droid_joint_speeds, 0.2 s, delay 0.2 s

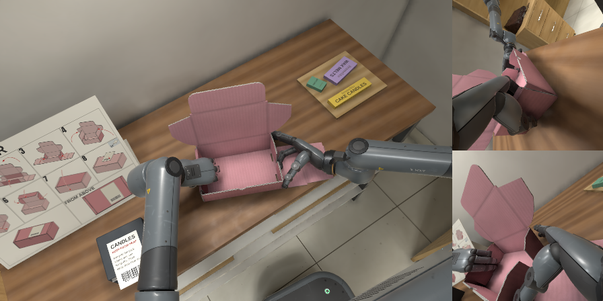R joints 10 45 -50 101 128 3 -4, 492 -35 41, 14 95 -28, 98 -18 -12, 96, tips 13 -30 113, 33 141 99, 6 143 111, -12 39 107. L joints 15 32 -22 92 75 -68 -97, 544 149 27, 38 -17 -91, 28 96 -7, 10, tips 16 -25 124, 24 -51 121, 6 -51 122, -14 -48 63. Torso joints 761. Base. Camera 158 201 858, 46 -15 -88, -43 -90 -7

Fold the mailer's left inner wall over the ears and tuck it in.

[-0.15, -0.04, 0.27, -0.07, -0.15, -0.30, 0.01, 0.00, 0.000, 0.000, 0.000, 0.000, 0.000, 0.000, 0.000, 0.000, 0.000, 0.000, 0.008, -0.006, -0.16, -0.04, -0.02, 0.20, -0.25, 0.22, 0.34, 1.00, 0.000, 0.000, 0.000, 0.000, 0.000, 0.000, 0.000, 0.000, 0.000, 0.000, 0.000, 0.000, 0.000, 0.000, 0.000, 0.00]
